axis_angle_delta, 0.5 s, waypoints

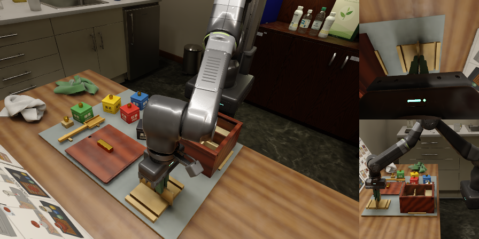R 695 98 64, 0 0 -100, 100 -10 0, 4. Base. Camera 974 274 539, -70 -36 -61, -51 86 8

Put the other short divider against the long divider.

position: -2.1 -0.3 7.7; rotation: 0.02 -0.02 -1.00 8.9; gripper: 0.0
base: 0.0 0.0 0.0
